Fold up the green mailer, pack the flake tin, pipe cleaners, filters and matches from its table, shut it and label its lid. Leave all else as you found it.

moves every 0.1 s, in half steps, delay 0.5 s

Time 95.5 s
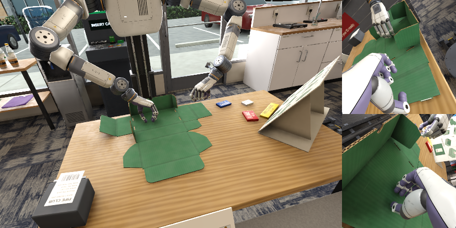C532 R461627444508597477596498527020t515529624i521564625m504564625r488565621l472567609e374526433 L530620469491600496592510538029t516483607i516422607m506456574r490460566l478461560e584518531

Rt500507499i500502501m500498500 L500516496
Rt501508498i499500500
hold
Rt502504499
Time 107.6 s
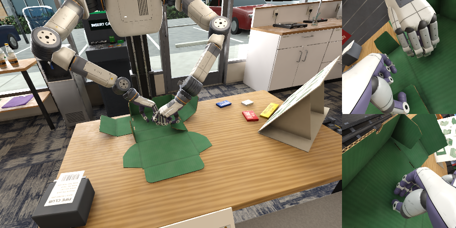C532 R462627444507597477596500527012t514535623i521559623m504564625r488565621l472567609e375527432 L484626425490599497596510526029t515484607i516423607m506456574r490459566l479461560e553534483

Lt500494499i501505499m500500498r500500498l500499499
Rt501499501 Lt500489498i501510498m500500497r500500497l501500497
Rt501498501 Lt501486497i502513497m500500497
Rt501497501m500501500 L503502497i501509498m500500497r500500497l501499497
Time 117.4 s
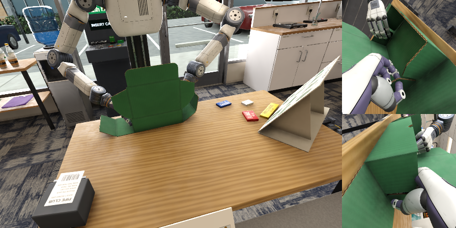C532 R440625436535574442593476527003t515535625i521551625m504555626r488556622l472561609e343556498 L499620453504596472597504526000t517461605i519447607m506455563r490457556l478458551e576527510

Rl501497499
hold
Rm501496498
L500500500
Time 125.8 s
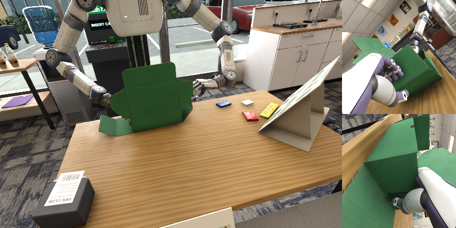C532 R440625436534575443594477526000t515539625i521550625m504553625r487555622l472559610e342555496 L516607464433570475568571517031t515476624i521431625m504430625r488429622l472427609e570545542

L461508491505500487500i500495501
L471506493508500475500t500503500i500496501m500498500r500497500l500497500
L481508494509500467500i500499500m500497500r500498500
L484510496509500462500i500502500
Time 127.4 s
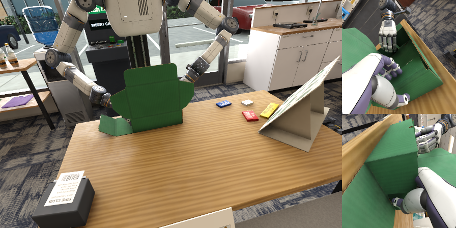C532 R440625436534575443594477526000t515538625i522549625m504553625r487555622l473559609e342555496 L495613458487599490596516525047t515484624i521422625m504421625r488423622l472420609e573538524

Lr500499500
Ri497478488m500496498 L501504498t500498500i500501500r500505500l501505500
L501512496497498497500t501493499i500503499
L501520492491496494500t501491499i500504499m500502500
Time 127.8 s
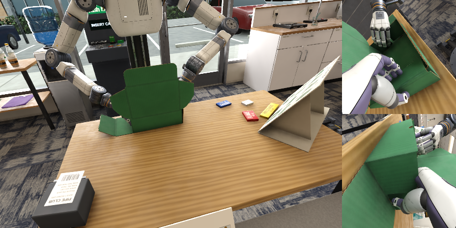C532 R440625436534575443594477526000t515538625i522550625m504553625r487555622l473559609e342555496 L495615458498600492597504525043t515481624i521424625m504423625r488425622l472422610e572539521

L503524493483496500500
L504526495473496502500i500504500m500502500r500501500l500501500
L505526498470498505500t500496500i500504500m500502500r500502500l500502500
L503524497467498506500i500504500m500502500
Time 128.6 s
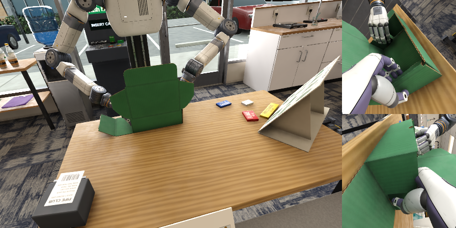C532 R440625436534575443594477526000t515539624i521550625m504553625r487555622l473559609e342555496 L495619457499598481596506527035t516476624i521426625m504425625r488429622l473426609e571541524

L508506497491498505500t500492498i500507499m500503500r500503499
L507506499496498505500t501492499i499507499m500503500
L507506499498500506500t501491498i499509499m500504499l500501500
L509508499500500504500t502490498m500505499
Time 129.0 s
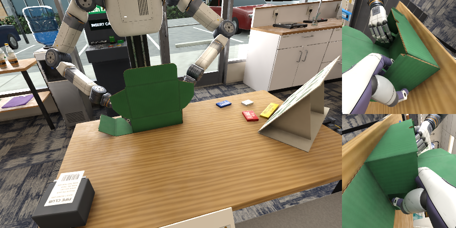C532 R440625436534575443594477526000t515539624i521550625m504553625r487555622l473559609e342555496 L496624455496592461595515526030t516473624i521428625m504427625r488431622l473429610e571543530

L509508499500500504500t502489497i500510498m500505499r500504499l500502500
L506506500t503489497i500511497m500506498
L506506500t503489497i500511497m500506498r501505499
L506504500502498501500t503488497i499511497m500507498l500503499
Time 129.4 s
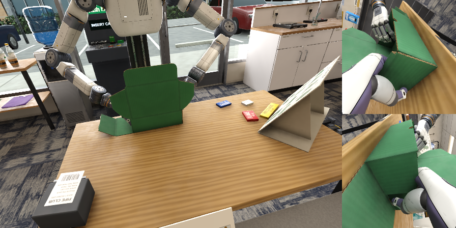C532 R440625437534575443594477526000t515539624i521550625m504553625r487555622l473559609e342555496 L497624455493588454594521526025t515470623i521430625m504430625r487431622l473432610e572540528

L506504500t503488496i499511497r501505499
L506504500t504487496i499511497r500506498
L506504500t504486496i499512497m500507498
Lt504485495
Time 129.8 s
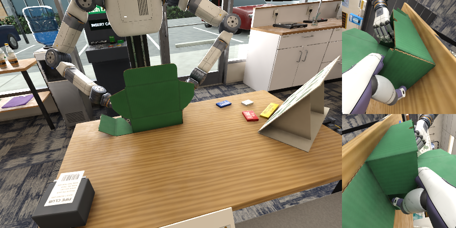C532 R440625437534575443594477526000t515539624i521550625m504553625r487555622l473559609e342555496 L498625455490588453594524525020t514466622i521433625m504431625r487431622l472432610e575533519

Lt504484495i500512497m500507498
R501504498503500499500 Lt505483494i500513496m500508497l500504500
Lt505482493i500514495
Lt505481493i499514495m500509497r500506499
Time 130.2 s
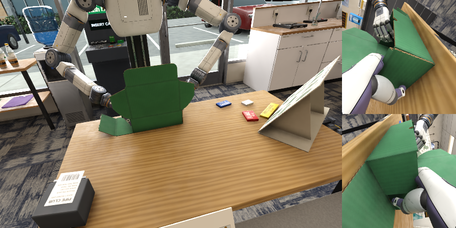C532 R440625437534575443594477526000t515539624i521550625m504553625r487555622l473559609e342555496 L498625455490588453594524526016t514465622i521435625m504433625r488432622l473432609e575533518

Lt505480492i499514495l500505499
hold
Lt506478491i499514495m500509497r501507498
Ri498477488l499498500 L504500501
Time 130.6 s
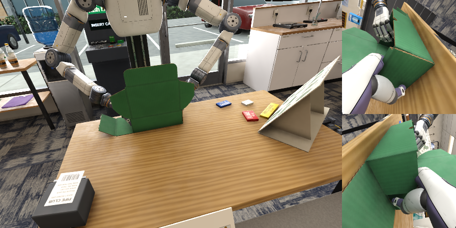C532 R440625437534575444594477526000t515539624i521550625m504553625r487555622l473559609e342555496 L499625455491588453594523526013t514463622i521436625m504435625r487433621l473432609e575533518

hold
hold
hold
Rt507531485l500497499 L501500498
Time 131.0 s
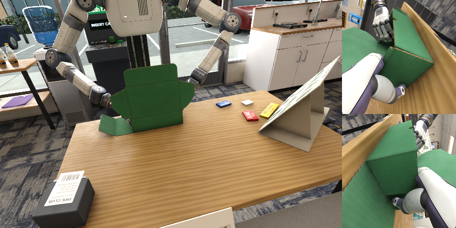C532 R440625437534575444594477526000t515539624i521550625m504553625r487555622l473559609e342555496 L499625455491588453594523526011t514463622i521438624m504436625r487434621l473433609e575533518

hold
hold
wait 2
L501508498t506483493i499511496m501507496l499504500
L501518498t506486495i499510497m501506497r500505498
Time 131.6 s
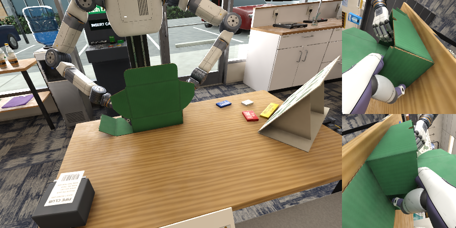C532 R440625437534575444594477526000t515539624i520550625m504553625r487555622l472559609e342555496 L499625456491588454594523525009t515462622i521439624m504437625r488435621l473433609e575533518

L501524498t506489496i500508497
L500530500t502487495i500506498m500503499r500501500l500503500
L500534500t502488496i500504499m500501500
L500538500t502489496i500502499
L500542500t503490497r500501500
L501542498i500502499
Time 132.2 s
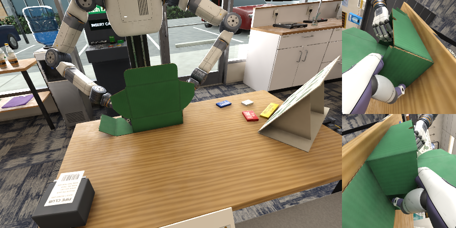C532 R440625437534575444594477526000t515539624i520550625m504553625r487555622l472559609e342555495 L499626455491588453594523525008t515462622i521440624m504438624r488436621l472433609e575533517

R501504498 Lt504490497
L503542499
Li500501500
Ri498476487m500497499
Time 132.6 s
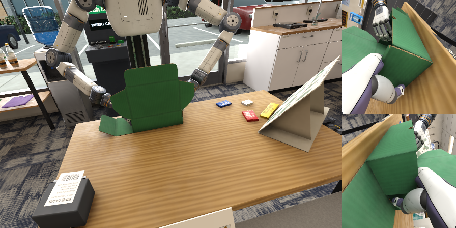C532 R440625437534575444594477526000t515539624i520550625m504553625r487555622l472559609e343555495 L499627455490588454593524526006t513462622i521443623m504440623r488436621l472433610e575532516

Rt506524490i499482491r501495498l500498500 L503538499497502497500t503492498
R503504499t502508498i500494498m500499500r500498499l500499500 L502524501497506497500t501497500l500501500
R504504500t500499500i499501500m500501500r500501500l500501500 L502508501497508497500t500501500i500499500m500499500r500499500l500499500
R509502499t500497500i500503500m500503500r500503500l500502500 L501498498499506497500t500503500i500497500m500496500r500496500l500496500
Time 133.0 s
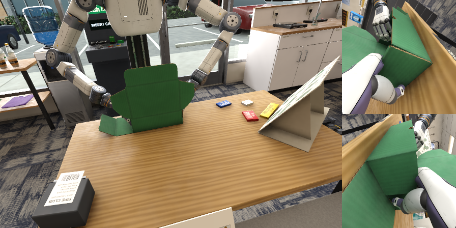C532 R440625437534575444594477526000t515539624i520550625m504553625r487555622l472559609e343555495 L499627456489588454593525527006t512463622i521443623m504440623r488437621l472434610e574532515

R511502500t500495500i500508501m500505500r500504500l499505500 L499492497501504498500t500505500i500495500m500494500r500494500l500494500
R509496504t501485499i500519499m500511499r500512500l500511500 L496490499506504496500t502521501i500479501m500483501r500483500l500487500
R503490508m500512500r500512500l501508500 L491490501510504496500t502524502i500477502m500484502r500485501l500485500
R499470504t500492499i500511499m500510500l501507499 L490492498516502493500m500484501r500487501l501488500
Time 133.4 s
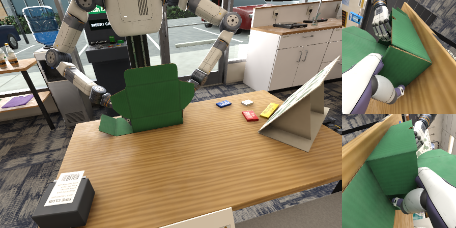C532 R440625437534575444594477526000t515538625i521550625m504553625r487555622l472559610e342555495 L499627456489589455594524526007t512463622i521443623m504440623r488437621l472434610e575531514

R497448501501500498500t500499500e470464468 L490496498519502490500t501510501i500491501m500491501r500493500e496508500
R490430503510498496500i501499500e461458478 L489498500521504491500t501504500i500497500r500496500l500496499e493510497
R480424512523498492500e459454490 L489498500521502491500e492508488
R463430513529498488500e457456511 L489500500521502491500m500499500e490506481
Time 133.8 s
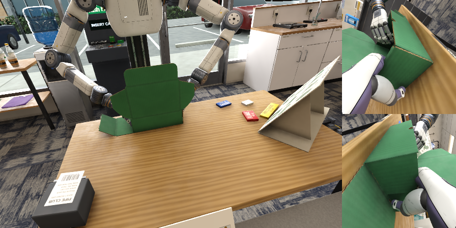C532 R442625437534576444594476525011t515532625i521558626m504559625r487560622l472564610e342555494 L499626456490590458595521523021t512470623i521436624m504433624r488430621l472427610e575530513

R448442507528496483500e463464533 L492500499522502489500
R434460499524494477500e479482554 L490502498523500490500
R423478493519494473500e490498558 L491502496521500491500
R415488487518494471500e497504551 L490506498518500492500
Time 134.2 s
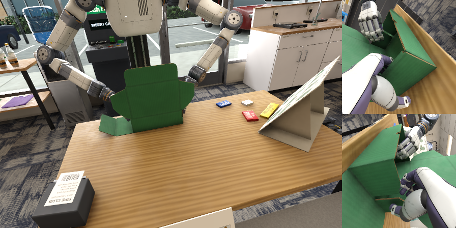C532 R441616438536577446593474525030t515524624i521569625m504568625r487569622l473571609e336548490 L497625456495595470597513523058t514490624i521417626m504417625r488416622l473415610e575531512

R413492485518494471500e502506529 L491508501517500494500
R410504483517494474500e507508516 L492512499515500495500
R406522482513496477500 L494518500512500496500
R409538479509498478500 L496522500
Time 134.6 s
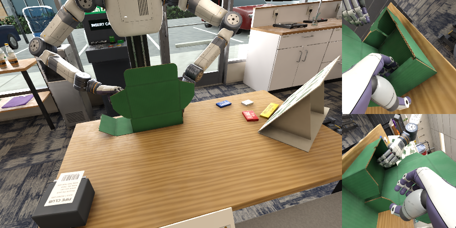C532 R431603440546581463589460521029t515525624i521568625m504568625r487569622l473571609e329540495 L495625457501599486597502523059t515490624i521416625m504416625r488416622l472413609e572531507

R416550479506498479500 L499528502i500498500
R452552485505498487500 L501530503
R494548493 Li500496501m499497501
R510532497 Lt500498501i500495501m499496501
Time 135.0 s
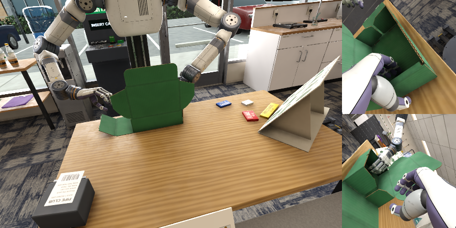C532 R413601438563574476578440519029t515525624i521568625m504569625r487569622l473571609e328541502 L494626457506600499597495523060t515491624i521416625m504416625r488416622l472413609e569532501

R505514498 Lt500497501i500494501m499495501
Lt500496501
Li500493501m500495501
Lt501495500m500495501
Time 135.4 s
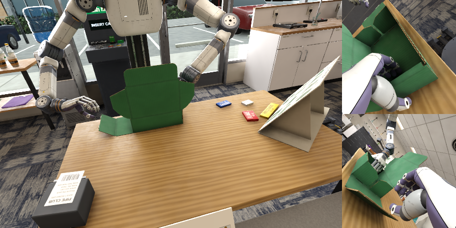C532 R398607435573566480568429517029t515525624i521568625m504568625r487569622l473571609e334547499 L493627457505600500597495523059t515492624i521419625m504418625r488416622l472413609e568532501

Li500493501
Lt500495500i500492501m500495501
R495502496
Li500491500
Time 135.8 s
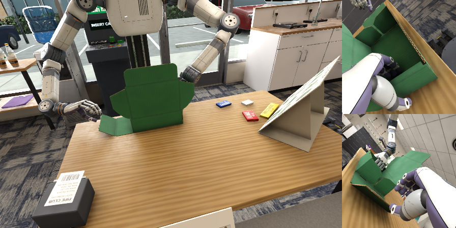C532 R399612435573565481568429516029t515525624i521568625m504568625r487569622l473571609e336549498 L493627457504600500597496523060t515493624i521418625m504417625r488416622l472413609e568532501

Li500490500
Lm500497501
Li500489500
R506512496501502498500 Lt500498500
R517530500503502493500 Li500488500
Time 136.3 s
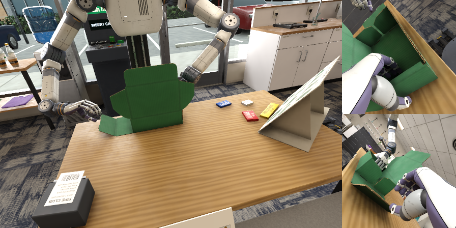C532 R398612435573566481568429516029t515525624i521568625m504568625r487569622l473571609e336549498 L493627457504600500597496523058t515490624i521419626m504415625r488416622l472413609e568532501

R528540505504502491500t500504500i500497500m500496500r500496500l500496500 Lm500498501
R533538504 Lt500499501i500487500
R527528502t500501500i500501500m501500500
R513516499500500500500t500507499i499498500m500499500 Li500486499
R501506496t500501500i500499500 Lm500499501
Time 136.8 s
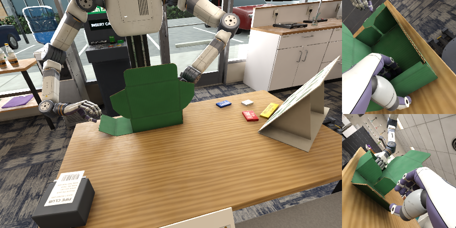C532 R399614435574565481568428516029t515525624i521568625m504568625r487569622l473571609e336550498 L493627457504600500597496523058t515490624i521418625m504415625r488416622l472413609e568532501

Rt500505499m500498500 Lt500498500i500486499
Rt500501500i500498500m500497500r500496500l500497500 Li500499500m500500501r500506500l500506500
Rt500503500i500496500m500495500r500495500l500496500 Lt500493499i500510500m500502500
Rm500495500r500495500l500496500 Li500513500
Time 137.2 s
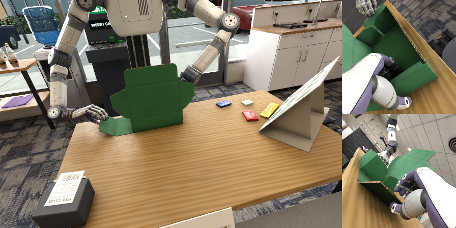C532 R405620437576562481565425514023t515528624i521566625m504565625r487566622l473568609e343556498 L493627457503600500597497523060t515491625i521418626m504415625r488416622l472413609e568532501

Rt500503500i500496500m500495500r500495500l500496500 Lt500493500i500512500
Rt500503500i500496500m500495500r500495500l500496500
Rt500503500i500496500m500495500r500495500l500496500
Rt500503500i500496500m500495500r500494500l500496500
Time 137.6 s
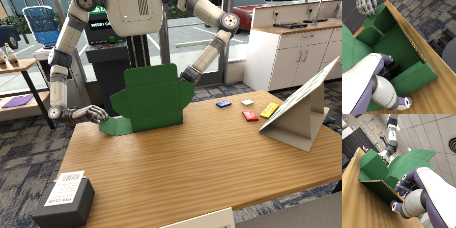C532 R405621437576562481565425515018t515531624i521565625m504564625r487564622l473566609e343556497 L493627456504600500597497523066t515492625i521408625m504415625r488418622l472416609e568533501

Rt500504500i500496500m500495500r500494500l500496500 Lt500497500
Rt500504500i500496500m500495500l500496500 Lt500498500i500506500m500500501
Rt500504500i500496500l500496500 Lt500499500i500505500
Rt500499500i500496500m500499500l500496500 Lt500499501
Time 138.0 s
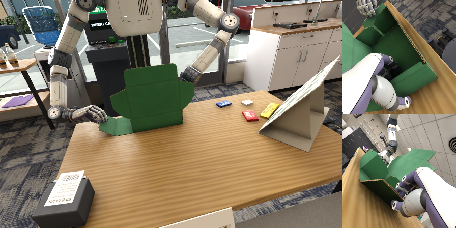C532 R405620437576562481565425515009t515534624i521559625m504557625r487557622l473561609e343556498 L493627456503600500597497523061t515490624i521413625m504416625r488421622l472419609e568533501

Rt500505498i500499499m500498498r501498499l500494500 Lt500499501
Rt501515494i499495497m500495497r501497499 Lt500499501i500504501
Rt502525490i499491495m501493496r501496498 Lt500497501
R503492497500500506500t503526489i499489495 Lt500492500i500506500
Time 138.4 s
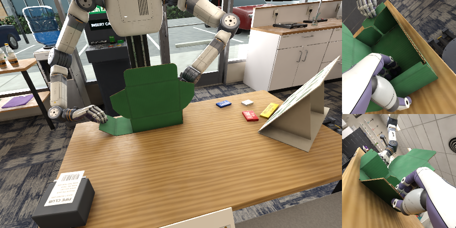C532 R405620437576562481565425515002t515537625i521555625m504552626r487552622l473556609e343556498 L493627456503600500597497523061t515491624i521415625m504416625r488421622l472419609e568533501

R510470497498500516500t503524490m501492497 Lt500490500i500507500m500501500
R515456500495500524500m500492496
R519458501495500524500i499490496
R519464501496500522500
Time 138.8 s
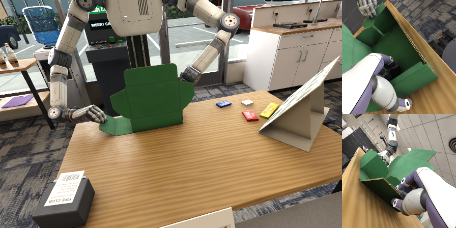C532 R405620437576562481565426515000t515538624i521552624m504552625r488551622l473550609e343556497 L493627456503600500597497523065t515495624i521415625m504416625r488421622l472419609e568533501

R519466501496500520500 Lt500496500i500506500m500500501
R521464502496500522500 Lt500498500i500505500
R523468501496502522500 Lt500499500m500499500
R527470502496502522500 Lt500500501i500504500
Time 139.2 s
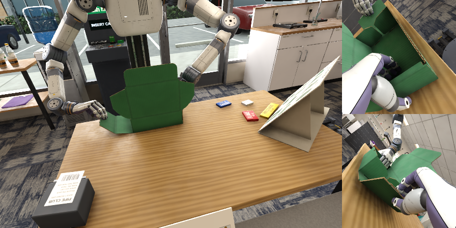C532 R407614437567571479574435517000t515539624i521551624m504551626r487551622l473550609e337550500 L493627456503600500597497523061t515491624i521415625m504416625r488421622l472419609e568533501

R527470502496500522500
R529472503496500522500 Lt500499501
R533474504495500524500e484458453
R533478504495500524500 Lt500494501i500505501m500500501
